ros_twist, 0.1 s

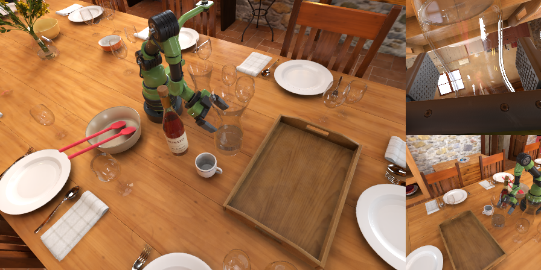R 315 -24 923, 76 19 -63, -12 98 15, 94. Camera 608 -468 1519, -39 47 -79, 82 56 -8

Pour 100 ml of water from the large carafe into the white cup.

twist: {linear: {x: 0.030, y: -0.011, z: 0.019}, angular: {x: -0.13, y: -0.43, z: 0.08}}
gripper: {position: 0.094}
